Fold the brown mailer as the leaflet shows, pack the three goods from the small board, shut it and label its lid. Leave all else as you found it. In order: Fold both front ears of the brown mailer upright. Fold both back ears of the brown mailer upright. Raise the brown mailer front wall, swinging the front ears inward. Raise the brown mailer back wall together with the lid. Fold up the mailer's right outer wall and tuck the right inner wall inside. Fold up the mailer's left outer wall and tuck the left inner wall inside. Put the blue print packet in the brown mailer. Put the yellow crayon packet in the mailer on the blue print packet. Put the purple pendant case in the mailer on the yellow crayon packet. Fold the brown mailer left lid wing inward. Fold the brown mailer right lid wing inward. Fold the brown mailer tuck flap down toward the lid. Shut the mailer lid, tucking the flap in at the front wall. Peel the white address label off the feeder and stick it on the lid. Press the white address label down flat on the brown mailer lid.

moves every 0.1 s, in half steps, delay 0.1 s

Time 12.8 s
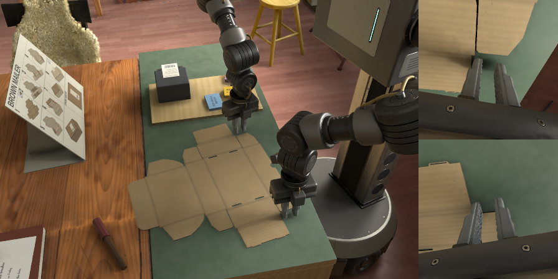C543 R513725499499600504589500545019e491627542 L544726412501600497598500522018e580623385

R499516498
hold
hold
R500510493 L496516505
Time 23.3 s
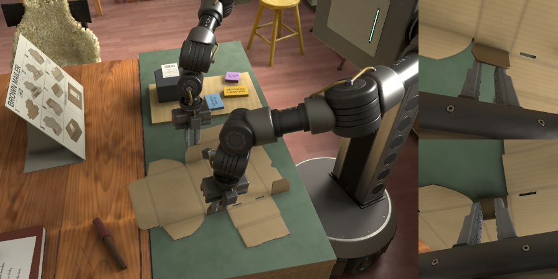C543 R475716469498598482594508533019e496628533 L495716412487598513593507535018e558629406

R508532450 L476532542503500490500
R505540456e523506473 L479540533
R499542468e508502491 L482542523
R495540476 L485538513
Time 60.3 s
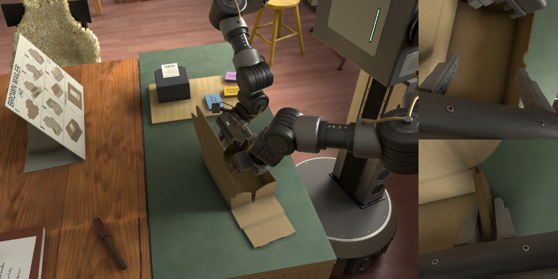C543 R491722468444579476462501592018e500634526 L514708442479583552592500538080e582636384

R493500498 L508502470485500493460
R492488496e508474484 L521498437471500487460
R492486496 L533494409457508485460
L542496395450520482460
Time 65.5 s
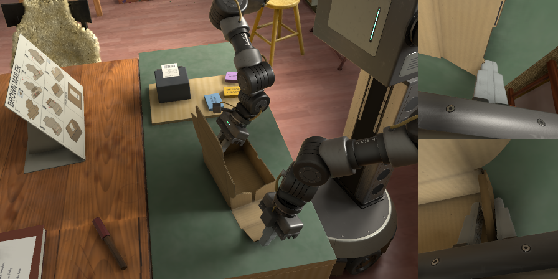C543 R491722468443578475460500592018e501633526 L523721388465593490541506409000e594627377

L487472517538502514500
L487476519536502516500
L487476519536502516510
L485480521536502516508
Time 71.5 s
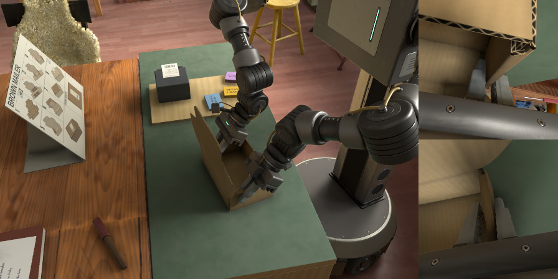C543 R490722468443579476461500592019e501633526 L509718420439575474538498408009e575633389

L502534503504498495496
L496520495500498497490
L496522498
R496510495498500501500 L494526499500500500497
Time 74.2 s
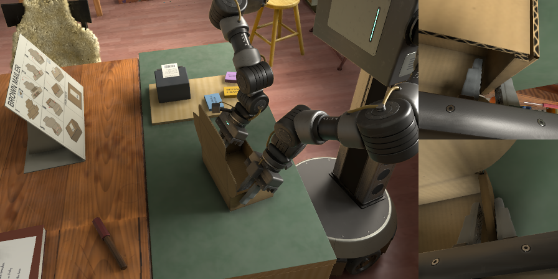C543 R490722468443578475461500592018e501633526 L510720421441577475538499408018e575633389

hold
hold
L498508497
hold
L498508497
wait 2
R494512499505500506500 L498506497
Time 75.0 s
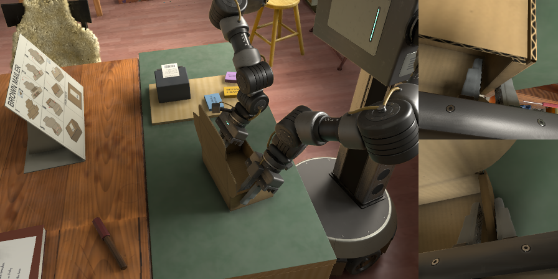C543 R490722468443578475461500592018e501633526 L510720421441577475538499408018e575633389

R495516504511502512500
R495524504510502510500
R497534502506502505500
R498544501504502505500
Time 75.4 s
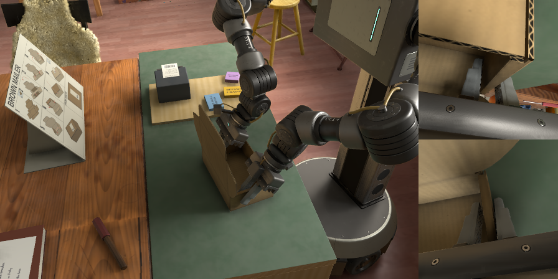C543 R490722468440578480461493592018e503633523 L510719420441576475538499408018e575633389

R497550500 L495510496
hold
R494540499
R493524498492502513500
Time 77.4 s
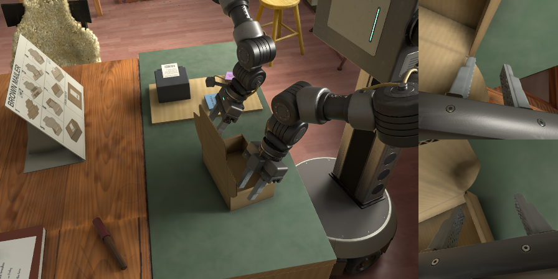C543 R489705479449585488486506599071e499613528 L514704412458588479557507418036e577620387

R499488587499564458500e474442566 L532480439542446462500
R501490589496564458500e463462589 L533478441543446461500
R502492590491566457500e455480615 L532478442543448461500e518458494
R501496589483564460500e455490638 L529476444544448462500e512456499
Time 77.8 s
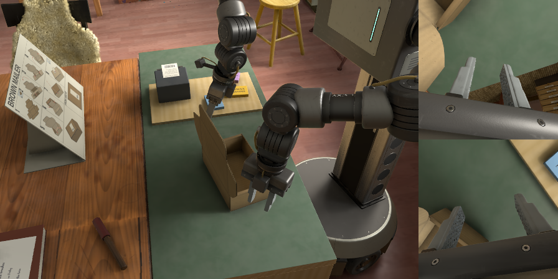C543 R490702498475597503535506594071e493605542 L522699399490599498586508450036e580615385

R501498589477564465500 L523476446546448469500e504466502
R501502589474564467500 L498486464550448483500e511488495
R499504587472562471500e484530691 L471496481552450497500e518512487
R499506587470562472500 L455504496550454503500
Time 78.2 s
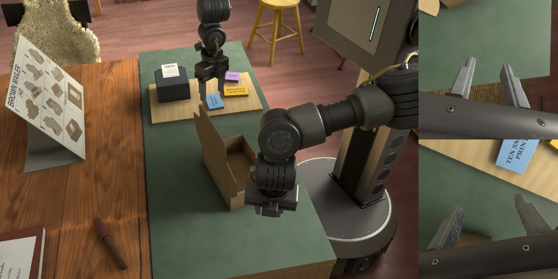C543 R491701518499600492575506566071e485608572 L524694391501595532599503488036e577611388

R498504581469560475500 L444504504546456508500
R496502570475550479500 L439506508544456510500
R498502551481536484500 L438506506544456510500
R496502525490520490500 L435508503544456510500
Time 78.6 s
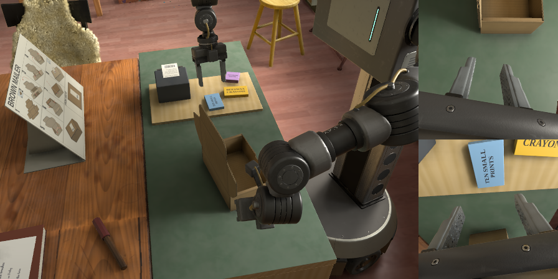C543 R491700534507595470595502530071e488617608 L514694394481579558597507522036e575622389

L434508501544458510500
R496504498 L433508507543460511500
L436508515539464509500
L450504527525476507500
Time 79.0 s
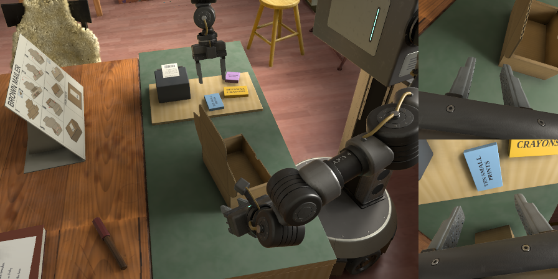C543 R491700536508594467597500525071e490619615 L502694397457557570586502551036e577635387

L466502535
L480502520503498500500
L488506504
hold
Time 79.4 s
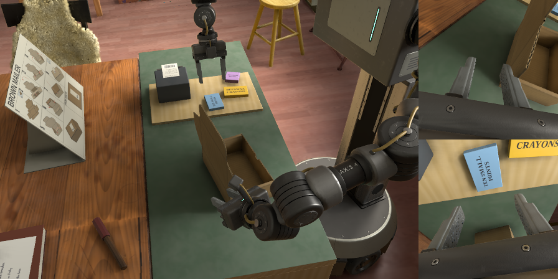C543 R491700537508594467597500525071e490619615 L497693403450551571582500558036e581642386

R496504498
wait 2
L492508496
R496502498 L493506498
L494506495
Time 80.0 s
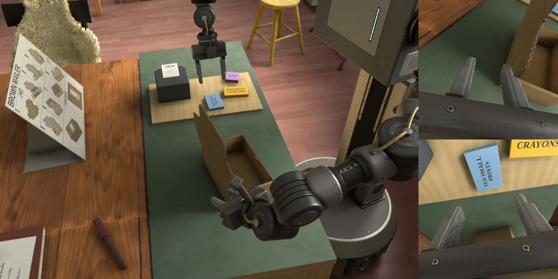C543 R491700536508594467597500525071e490619615 L497693403451551571582500557036e581642386

hold
hold
L492508496
R500516493
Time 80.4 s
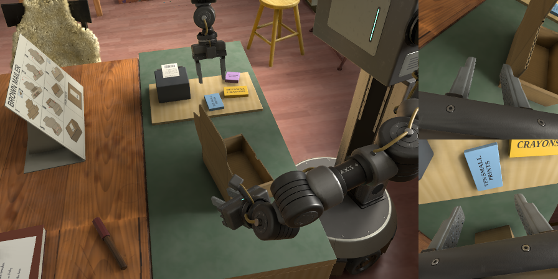C543 R491700536508594467597500525071e490619615 L497693403451551571582500557036e582642386

R504540485500502500500
R504560482
R500572490
R498572497e502530506
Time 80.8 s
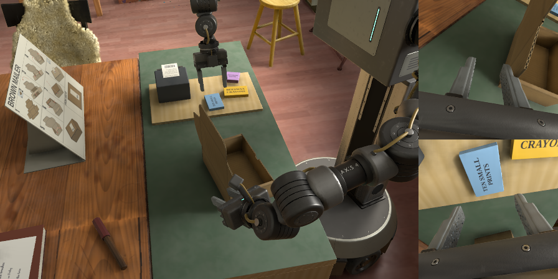C543 R492709534508594467597500524071e489623613 L497693403451551571582500557036e582642385

R498566501e504524509 Le542500476
R498554501e504518509
R497540500
R497530500
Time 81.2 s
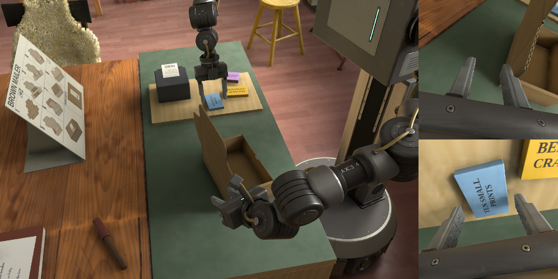C543 R492721534508594467597500524071e488630610 L497693403451551571582500557036e582642385

L492508493
R498506497
R499502498500500500497
R497504500
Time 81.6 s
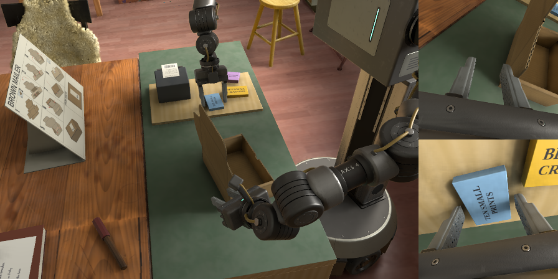C543 R492723534508594467597500524071e488632610 L497693403451551571582500557036e582642385

hold
R497504500500500500497
hold
R497504500500500500497
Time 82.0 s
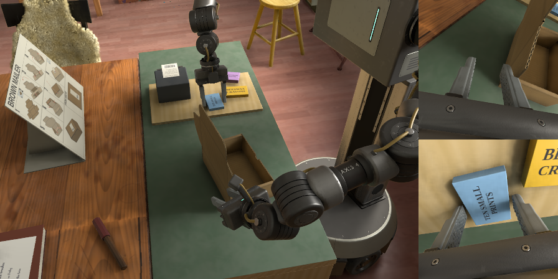C543 R492723534508594467597501524065e488632610 L497693403451551571582500557036e582642385

hold
R496504498500500500497
hold
R497504500502500499497
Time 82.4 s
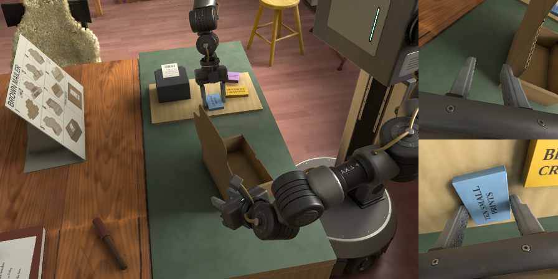C543 R492723534508594466597501524059e488632610 L497693403451551571582500557036e582642385

hold
R497504500499500498497
hold
R497504500500500500497
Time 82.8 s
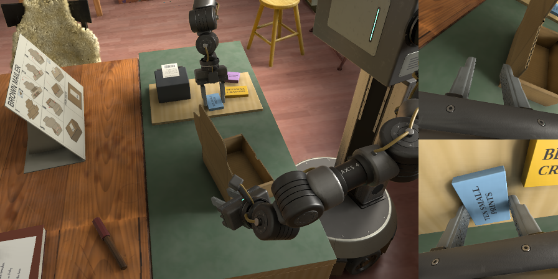C543 R492723534508594466597500524055e488632610 L497693403451551571582500557036e582642385

hold
R498504497500500500497
R498504497500500500497
R497504500500500500497
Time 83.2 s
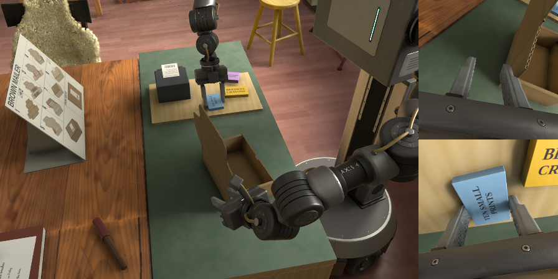C543 R492723534508594467597500524055e488632610 L497693403451551571582500557036e582642385

R497504500500500500497
R497504500500500500497
R497504500500500500497
R497504500500500500497
R497504500500500500497
R497490500499500498497
R497464500500500497497
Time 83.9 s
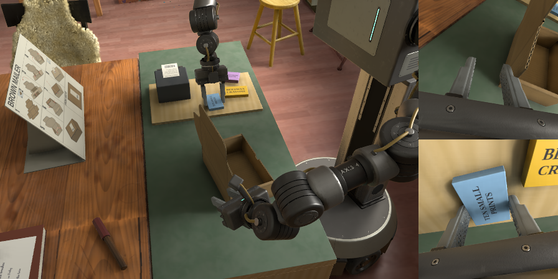C543 R492723534508594467597501524055e488632610 L497693403451551571582500557036e582642385

R496436498502500499497
R496414498501500502497
R499410488500500500497e507430520
R504418472500498500497e502434496
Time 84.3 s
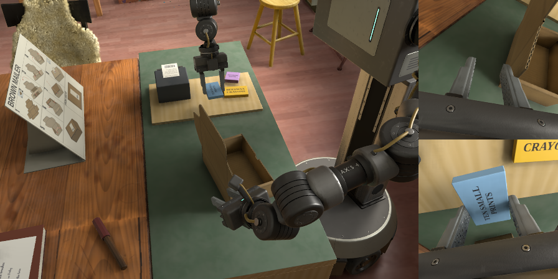C543 R492707534507594466597501524055e489625612 L497693403451551571582500557036e582642385

R511442440502496499497
R516474404502496499497
R519498380502494499497
R523504372500494500500e484490387
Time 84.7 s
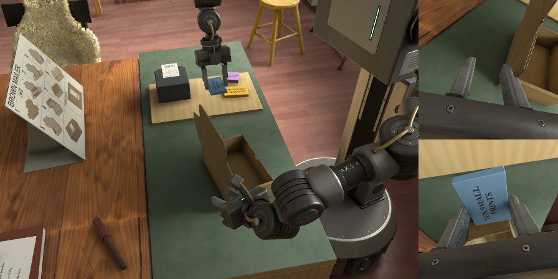C543 R495697519509594467596500526055e486616601 L497693403451551571582500557036e582641385

R524504373498494501500e493488389
R524506373497494500497e502488387
R524512373499494498497
R523520376500494500497
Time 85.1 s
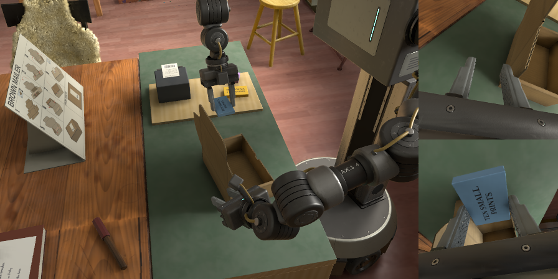C543 R501698492511594467595500531055e484617574 L497693403451551571582500557036e582642385

R522524375500494500497
R522526375500494500497
R521526380498494501497e541506393
R520526389498496501497e542500405
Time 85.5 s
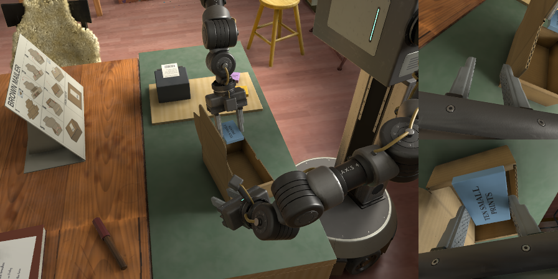C543 R506702465512594468594500535055e489621548 L497693403451551571582500557036e582642385

R517524401498496501497
R512522425500496500497
R505518449500498500497
R499508476500500500497
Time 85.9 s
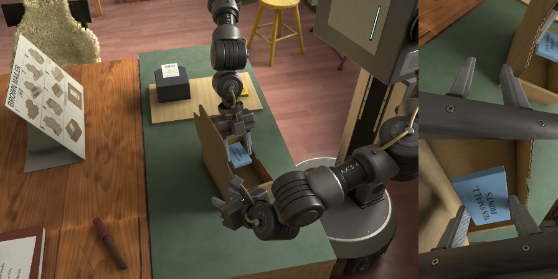C543 R510706447513594468592500538055e499624527 L497693403451551571582500557036e582641385

R497504492500500500497
R494504499500500500497
R496504498500500500497
R496522498500500500497 Le543512474
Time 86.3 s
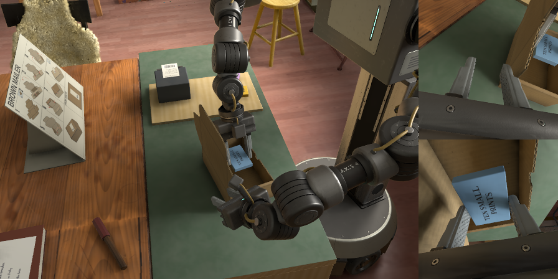C543 R510706446513594468592500538055e501624525 L497693403451551571582500557036e582641385

R496554498500500500497
R494576499500500500497
R493576498500500500497
R494568499500500500497
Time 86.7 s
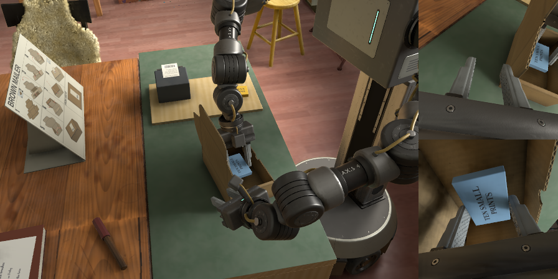C543 R510717446513594468592500538055e501631524 L497693403451551571582500557036e583642384

R498550497500500500497
R498532497502500499514
R498516497
R498506497500500500500
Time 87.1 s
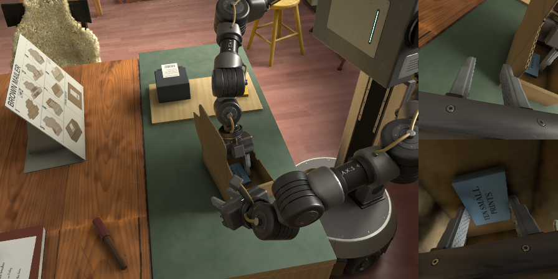C543 R510726446513594468592500539055e503639523 L497693403451551571582500557036e583642385

hold
hold
hold
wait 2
R498476497
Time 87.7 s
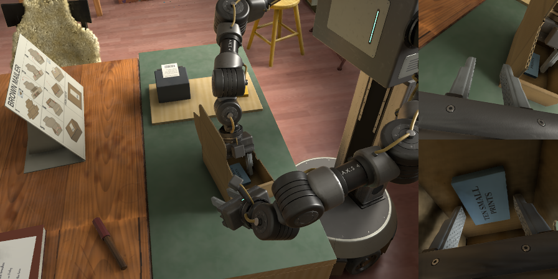C543 R510725446513594468592500539069e503639523 L497693403451551571582500557036e583642385

R499444498e479440515
R498418504500498500500
R500412517502494499510
R499434556502482499500
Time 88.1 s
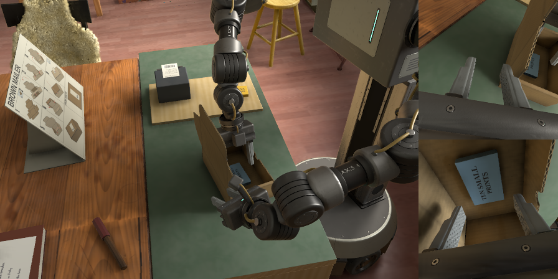C543 R510712447513594468592501539069e501631525 L497693403451550571582500557036e583642385

R498468596500466500500
R495492622500458500500e444458610
R497502631502456499500
R498506636502454499500
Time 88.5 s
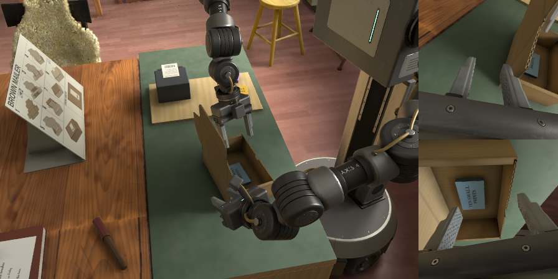C543 R510704468519594472580501560079e492622541 L497693403451551571582500557036e583642385

R498508633502454499500
R498508633502452499500
R498510633502452499500e484470603
R497514634503454498500e488472603
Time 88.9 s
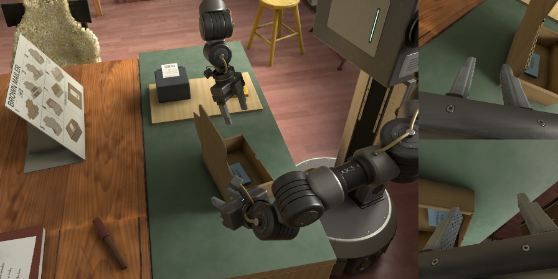C543 R511705496527594480555501583079e485618563 L497693403451551571582500557036e583642385

R497516634503454498500e495476598
R499518634502454499500e501482599
R498520633502454499500e503480599
R498518626502456499500e509482587
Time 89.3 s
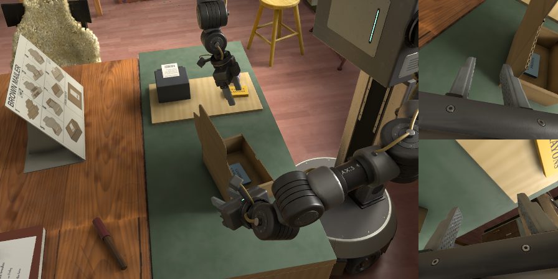C543 R511707525532594491525501597079e484615582 L497693403451551571582500557036e583642385

R498516616502460499500e511484586
R497514594502468499500e512486573
R496512570502476499500
R496508538502486499500
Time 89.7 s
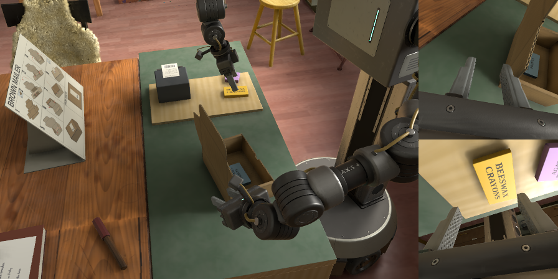C543 R511710547534594500498501600079e485614597 L497693403451551571582500557036e583642385

R497506512
hold
hold
R499526498
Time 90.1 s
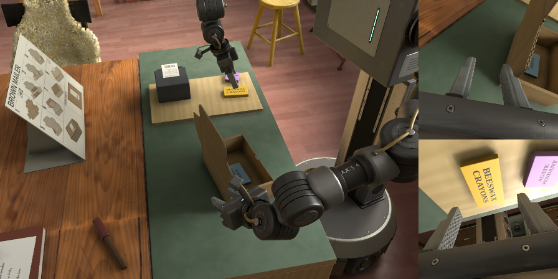C543 R511710551534594502494500600079e486614600 L497693403451551571582500557036e583642385

R499546498500502500500
R499554498
R496548498
R497538500
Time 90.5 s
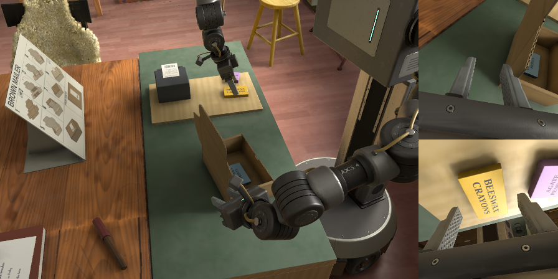C543 R511719551534594502495500600079e485619598 L497693403451551571582500557036e583642385

R497530500
R499520498
hold
hold
